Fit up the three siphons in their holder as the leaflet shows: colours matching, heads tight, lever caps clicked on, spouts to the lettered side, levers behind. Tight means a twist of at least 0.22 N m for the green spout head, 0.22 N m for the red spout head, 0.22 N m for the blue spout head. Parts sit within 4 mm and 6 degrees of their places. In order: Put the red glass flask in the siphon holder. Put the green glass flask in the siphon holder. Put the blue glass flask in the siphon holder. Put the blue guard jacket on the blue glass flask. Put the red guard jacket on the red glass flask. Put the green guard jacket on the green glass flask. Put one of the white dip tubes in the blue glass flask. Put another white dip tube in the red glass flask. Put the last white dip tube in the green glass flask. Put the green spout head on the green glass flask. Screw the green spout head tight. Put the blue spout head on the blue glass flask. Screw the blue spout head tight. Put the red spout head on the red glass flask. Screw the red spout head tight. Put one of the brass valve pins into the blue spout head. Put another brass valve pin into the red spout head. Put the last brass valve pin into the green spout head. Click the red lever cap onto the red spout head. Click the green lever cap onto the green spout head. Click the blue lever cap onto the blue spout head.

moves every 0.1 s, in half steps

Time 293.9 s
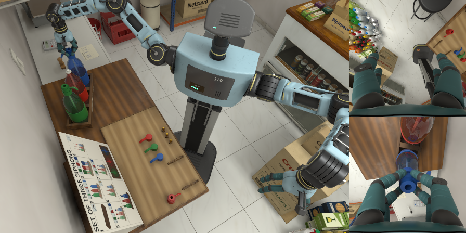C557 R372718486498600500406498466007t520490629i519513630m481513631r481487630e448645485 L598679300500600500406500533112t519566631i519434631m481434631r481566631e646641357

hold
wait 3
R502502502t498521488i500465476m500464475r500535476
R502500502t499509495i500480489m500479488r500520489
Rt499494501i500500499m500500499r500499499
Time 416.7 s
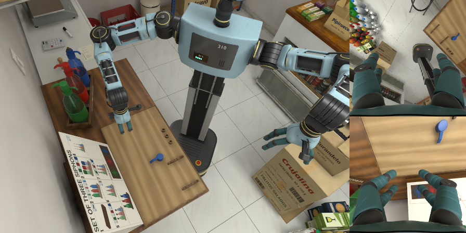C557 R457736385498600500542501409043t518470631i519529631m481530631r481470631e431671459 L602664331500600500406500533112t519566631i519434631m481434631r481566631e650626388

R614584448500488498500
R612586449498488498500
R610588449498490498500
R608590451498492498500
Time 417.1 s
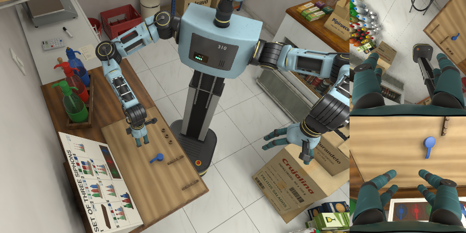C557 R475750376499600501548501412043t518470631i519529631m481530631r481470631e438679444 L602664331500600500406500533112t519566631i519434631m481434631r481566631e650626388

R604592454498492498500
R595586457
R583578463498494498500
R565562472
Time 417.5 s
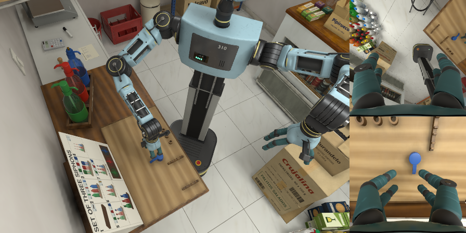C557 R491764369500600501551501414043t518470631i519529631m481530631r481470631e450687432 L602664331500600500406500533112t519566631i519434631m481434631r481566631e650626388

R546546481
R525528490
hold
hold
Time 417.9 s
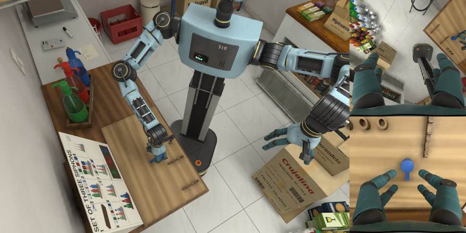C557 R495769367500600500551500414043t518470631i519529631m481530631r481470631e455691429 L602664331500600500406500533112t519566631i519434631m481434631r481566631e650626388

hold
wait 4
R497500505
hold
hold
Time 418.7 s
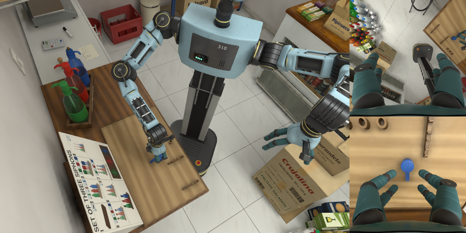C557 R495769367500600500551500414043t518470631i519529631m481530631r481470631e455691429 L602664331500600500406500533112t519566631i519434631m481434631r481566631e650626388

R498498502
R498498502
hold
R498504502
R498526502
R498550502500502500500e519514493
